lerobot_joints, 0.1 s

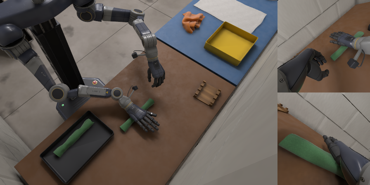R joints -10 58 -65 40 -19 -40 85, 727 86 833, 53 10 -84, 84 4 54, 30, tips 58 103 75, 27 143 97, 5 153 102, -18 145 98, -40 123 85. L joints 52 74 -71 83 69 -66 19, 604 236 954, 0 -17 -99, -98 18 -3, 24, tips 15 -27 124, 21 -66 125, 4 -66 125, -12 -67 122, -27 -69 110. Torso joints 533. Base. Camera 1012 -249 1910, -37 35 -86, 68 73 0
{"right_j1.pos": -10.3, "right_j2.pos": 57.7, "right_j3.pos": -64.7, "right_j4.pos": 40.5, "right_j5.pos": -19.2, "right_j6.pos": -40.1, "right_j7.pos": 85.0, "right_grip.pos": 31, "right_thumb_x.pos": 57.5, "right_thumb_y.pos": 103.1, "right_thumb_z.pos": 74.6, "right_index_x.pos": 26.7, "right_index_y.pos": 143.2, "right_index_z.pos": 97.1, "right_middle_x.pos": 4.7, "right_middle_y.pos": 152.9, "right_middle_z.pos": 102.2, "right_ring_x.pos": -17.9, "right_ring_y.pos": 145.0, "right_ring_z.pos": 97.7, "right_little_x.pos": -40.0, "right_little_y.pos": 123.0, "right_little_z.pos": 84.6, "left_j1.pos": 51.7, "left_j2.pos": 74.3, "left_j3.pos": -71.2, "left_j4.pos": 82.6, "left_j5.pos": 69.0, "left_j6.pos": -66.2, "left_j7.pos": 18.6, "left_grip.pos": 25, "left_thumb_x.pos": 15.0, "left_thumb_y.pos": -27.1, "left_thumb_z.pos": 124.0, "left_index_x.pos": 21.2, "left_index_y.pos": -66.2, "left_index_z.pos": 125.2, "left_middle_x.pos": 4.1, "left_middle_y.pos": -66.4, "left_middle_z.pos": 125.4, "left_ring_x.pos": -12.3, "left_ring_y.pos": -66.6, "left_ring_z.pos": 121.6, "left_little_x.pos": -27.4, "left_little_y.pos": -69.1, "left_little_z.pos": 109.6, "t1.pos": 533.0, "forward.pos": 0.0, "left.pos": 0.0, "turn_left.pos": 0.0}

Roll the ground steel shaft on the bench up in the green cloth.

{"right_j1.pos": -14.2, "right_j2.pos": 60.4, "right_j3.pos": -63.8, "right_j4.pos": 30.9, "right_j5.pos": -21.0, "right_j6.pos": -35.2, "right_j7.pos": 88.5, "right_grip.pos": 31, "right_thumb_x.pos": 58.5, "right_thumb_y.pos": 103.1, "right_thumb_z.pos": 73.6, "right_index_x.pos": 26.7, "right_index_y.pos": 143.4, "right_index_z.pos": 96.9, "right_middle_x.pos": 4.8, "right_middle_y.pos": 152.9, "right_middle_z.pos": 102.2, "right_ring_x.pos": -17.7, "right_ring_y.pos": 144.6, "right_ring_z.pos": 98.1, "right_little_x.pos": -39.9, "right_little_y.pos": 122.4, "right_little_z.pos": 85.2, "left_j1.pos": 51.6, "left_j2.pos": 74.3, "left_j3.pos": -71.2, "left_j4.pos": 82.4, "left_j5.pos": 69.1, "left_j6.pos": -66.2, "left_j7.pos": 18.5, "left_grip.pos": 25, "left_thumb_x.pos": 15.0, "left_thumb_y.pos": -26.8, "left_thumb_z.pos": 124.0, "left_index_x.pos": 21.2, "left_index_y.pos": -66.3, "left_index_z.pos": 125.2, "left_middle_x.pos": 4.1, "left_middle_y.pos": -67.0, "left_middle_z.pos": 125.5, "left_ring_x.pos": -12.0, "left_ring_y.pos": -66.4, "left_ring_z.pos": 121.7, "left_little_x.pos": -27.4, "left_little_y.pos": -69.3, "left_little_z.pos": 109.6, "t1.pos": 532.7, "forward.pos": 0.1, "left.pos": 0.1, "turn_left.pos": 0.0}
